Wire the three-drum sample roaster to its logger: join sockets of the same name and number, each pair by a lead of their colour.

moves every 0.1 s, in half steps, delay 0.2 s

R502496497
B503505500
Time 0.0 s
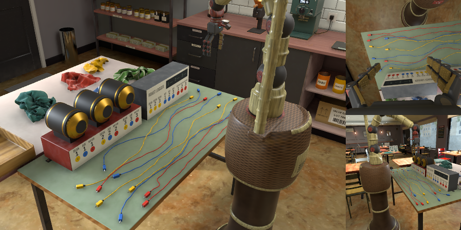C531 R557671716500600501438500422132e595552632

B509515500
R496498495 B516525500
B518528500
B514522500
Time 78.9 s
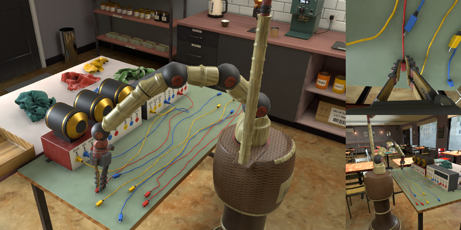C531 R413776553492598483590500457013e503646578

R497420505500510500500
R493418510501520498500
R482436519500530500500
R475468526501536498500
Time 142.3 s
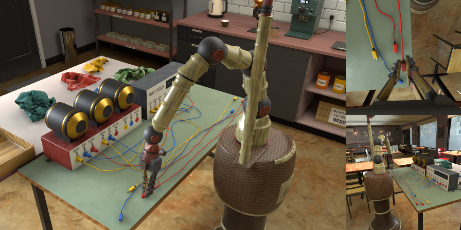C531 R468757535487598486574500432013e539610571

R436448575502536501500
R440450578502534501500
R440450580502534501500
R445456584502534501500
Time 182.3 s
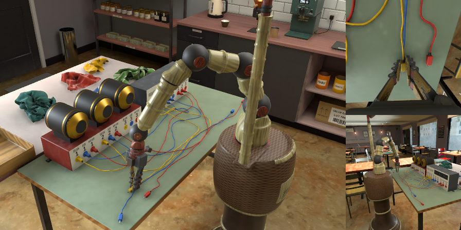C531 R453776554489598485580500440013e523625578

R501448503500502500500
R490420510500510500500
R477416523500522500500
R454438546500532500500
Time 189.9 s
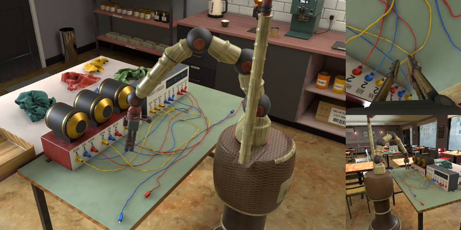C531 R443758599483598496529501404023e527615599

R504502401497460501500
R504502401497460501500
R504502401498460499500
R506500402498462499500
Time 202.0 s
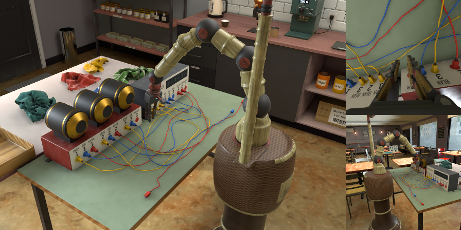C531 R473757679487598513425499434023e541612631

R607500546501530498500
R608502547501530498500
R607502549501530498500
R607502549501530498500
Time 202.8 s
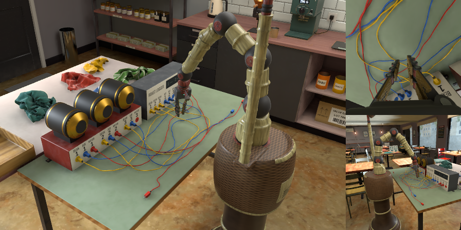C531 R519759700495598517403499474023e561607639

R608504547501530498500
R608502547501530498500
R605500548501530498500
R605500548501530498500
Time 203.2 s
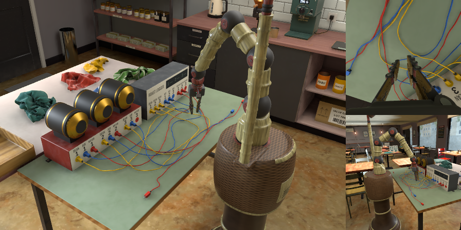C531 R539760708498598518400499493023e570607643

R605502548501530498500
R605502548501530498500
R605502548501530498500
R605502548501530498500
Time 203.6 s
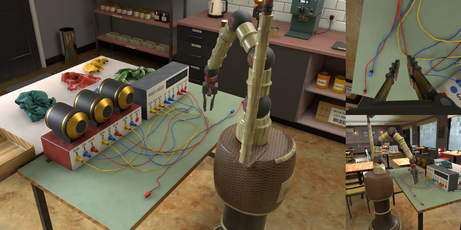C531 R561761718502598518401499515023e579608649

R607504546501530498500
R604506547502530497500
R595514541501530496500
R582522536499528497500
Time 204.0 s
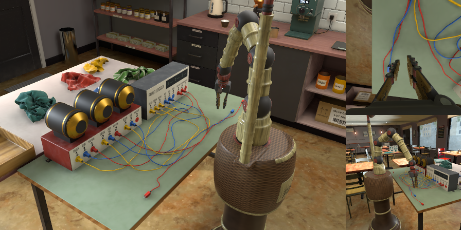C531 R583763727505598517407499536023e588610655

R558528525501524498500
R536526515502520497500
R515518506502512497500
R504510501
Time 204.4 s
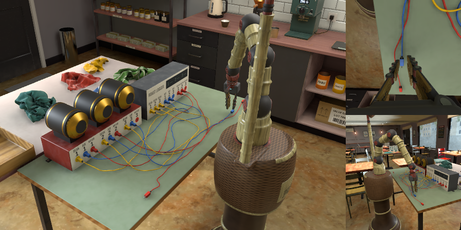C531 R596769733509598515415500552023e593616662

hold
hold
hold
hold
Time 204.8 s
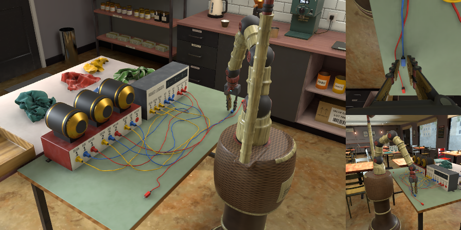C531 R597770733510598515416500554023e593617663

hold
R498498496
hold
R499496494
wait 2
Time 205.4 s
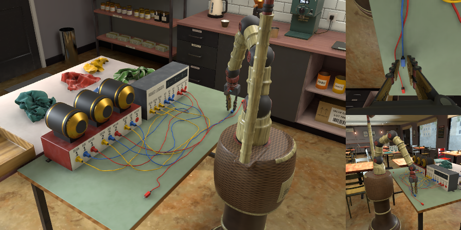C531 R596770733510598515416500554023e593617663

R501502498
R501510498500502500500
R501520496
R501524496
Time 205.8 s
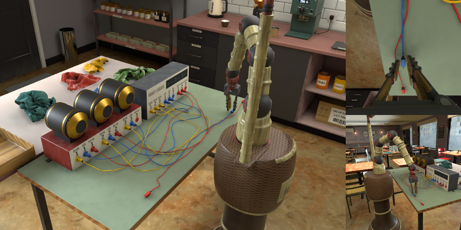C531 R597772733510598515416500554023e593618663

R499520497502502501500
R501510498
R501502498
hold
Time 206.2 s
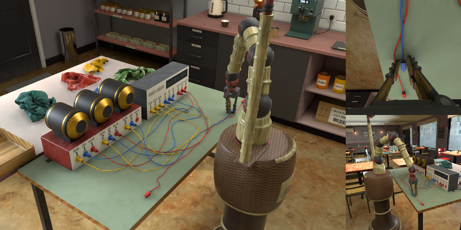C531 R596776733510598515417500555023e593621665

hold
R499498497500500500476
hold
hold
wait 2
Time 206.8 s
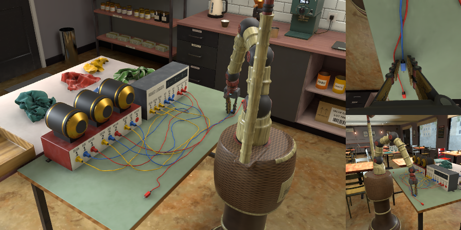C531 R596776733510598515417499555020e593621666

hold
hold
hold
hold
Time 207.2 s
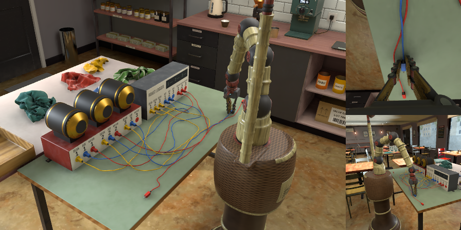C531 R596776733510598515417500555014e593621665

hold
hold
hold
R502472497
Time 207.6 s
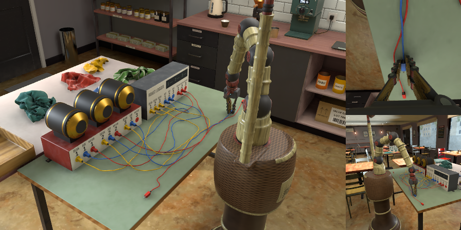C531 R596776733510598515417500555013e593621665

R499446497500498500500
R491422503500488500500
R480420508498478499500
R463438523500470500500
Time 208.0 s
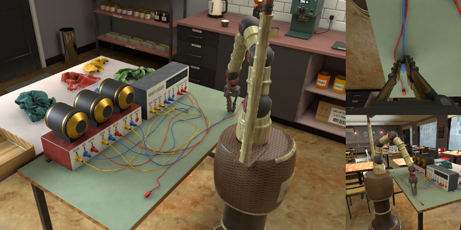C531 R596770733510598516416500554013e593615661

R444468532499466502500
R434488537499462502500
R432492539500462500500
R430492535502462501500
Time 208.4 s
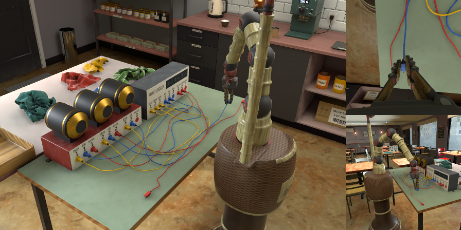C531 R586759740506598517405500531013e589612660

R430490532502462501500
R429492529502462501500
R429492529502462501500
R429494526501462503500
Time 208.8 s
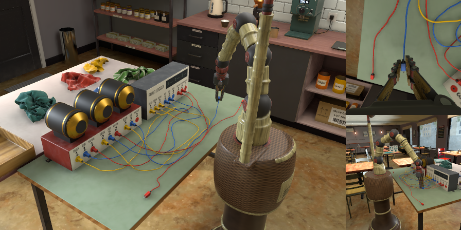C531 R573758746502598518400501507013e584615664

R427494522499462502500
R423492520502464501500
R422492515502464501500
R423490510501462503500
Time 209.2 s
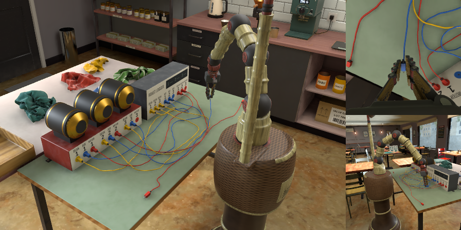C531 R557758753497598517402500479013e577618667

R424490509501462503500
R423492506502462501500
R422494500500462500500
R421492499500462500500
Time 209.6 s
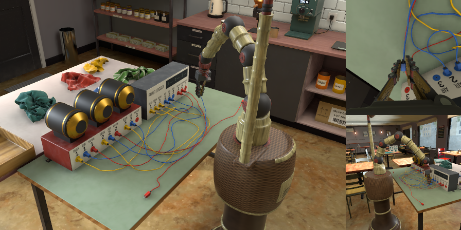C531 R539757756491598516413500451013e571621669

R421498499501462503500
R422508500501462503500
R428520502501464503500
R443526505500468500500
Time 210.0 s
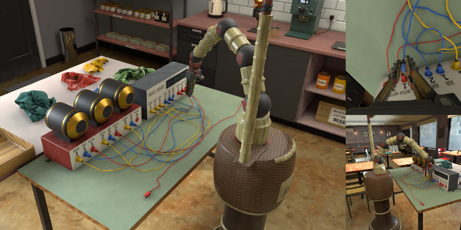C531 R524757757488598513427500431013e564625672

R458530505502476501500
R475522505502486501500
R490512500
R498500499502498501500
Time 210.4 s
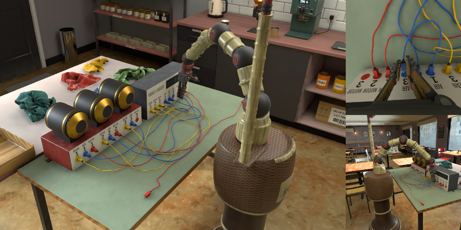C531 R513764758485598510444500417013e559633675

hold
hold
hold
R497496501
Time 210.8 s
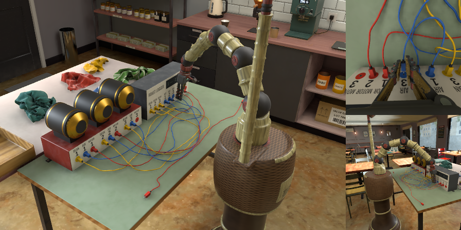C531 R512764759485598511444500417013e559633675

R495496504
R492496504
R491496503
R489494505501500503500
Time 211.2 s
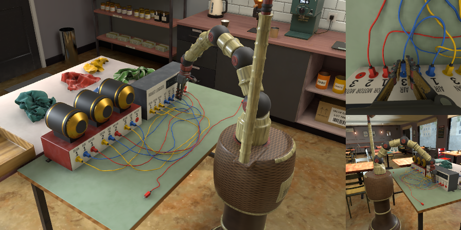C531 R511764760485598510444500417013e558634676

R489492505502500504500
R488492507
R486490510504500505500
R483490510
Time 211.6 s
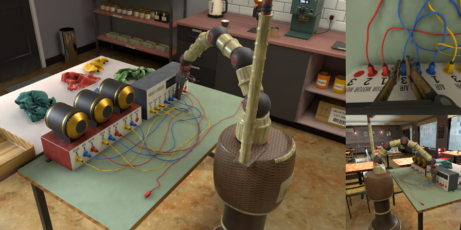C531 R510765760484598510444500417013e557635677

R482488512
R481488514
R477488516507500505500
R473488518
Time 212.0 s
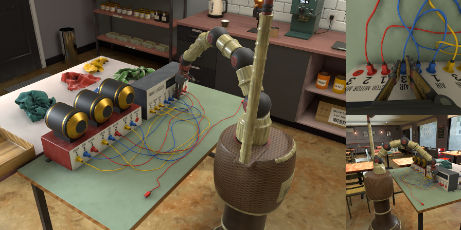C531 R509765761484598510445499417013e557637678

R471488521507502507500
hold
hold
R489492509505500503510
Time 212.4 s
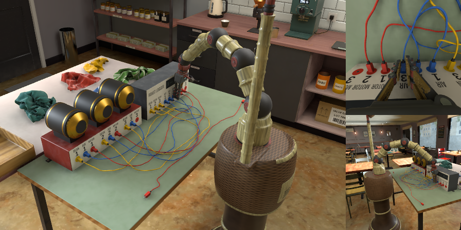C531 R508765762484598510444499417013e556638678

R497494501503500499500
R498496499501500498500
hold
R498496499
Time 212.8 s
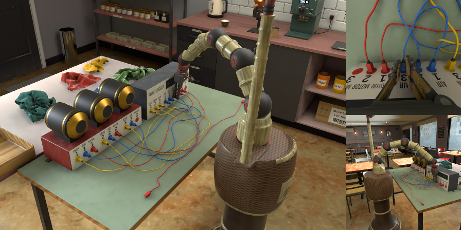C531 R508764762486599509445500417013e555637678

hold
hold
hold
hold
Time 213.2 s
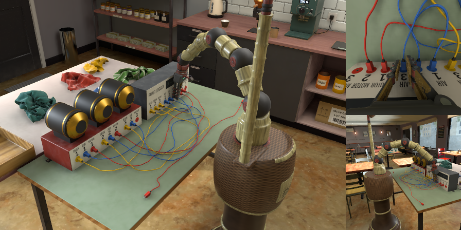C531 R507765762485598510445500417023e556637678

hold
hold
R507484493
R519468486500504500500
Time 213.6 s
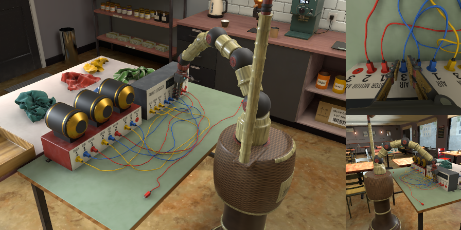C531 R508764762485598510445500417023e556637678

R538454483502512501500
R558452482500522500500
R582468490500532500500
R598486502498538499500
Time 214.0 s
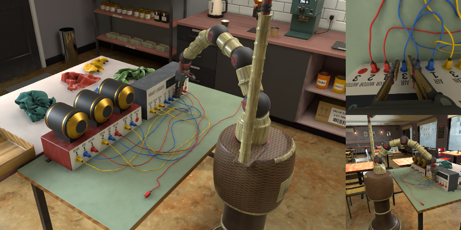C531 R515757759485598512438500422023e561628673

R608502508498540499500
R609504511500540500500
R611504508500540500500
R612504506499540497500
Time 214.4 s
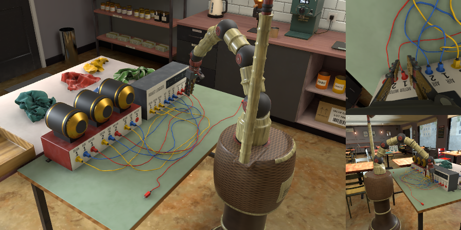C531 R536757761489598515419499442023e571624672

R611504508499540497500
R611506508501540498500
R611504511501540498500
R610502510501540498500
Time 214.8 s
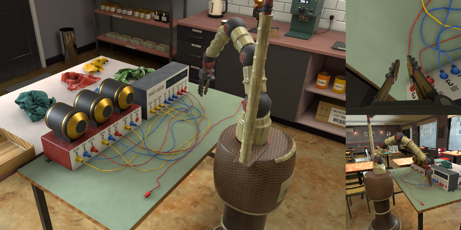C531 R560759763493598517405499468023e580622673

R611502508499540497500
R611504508498540499500
R611504508500540500500
R611504508501540498500
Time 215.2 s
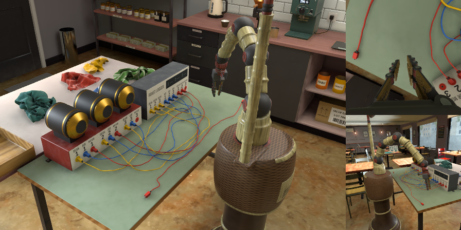C531 R583760765499598518400499496023e590622675

R611506508501540498500
R608508508499540497500
R599516507499540497500
R585524507501538498500
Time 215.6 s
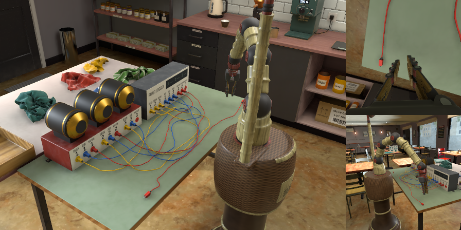C531 R606762767504598517403499525023e600624677

R560530505501534498500
R536528500501526498500
R516518499501516498500
R505510496
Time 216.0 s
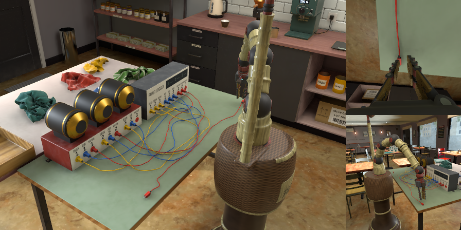C531 R619768768507598516411499546023e606630680

R499502497501502498500
hold
R499496497
hold
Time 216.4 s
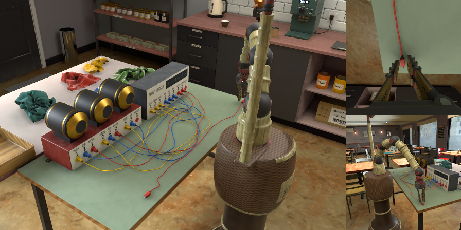C531 R620770768509598516414500551023e606631681

hold
R503504495500496500500
R505512493500494500500
R505520493500492500500
R502520497500494500500
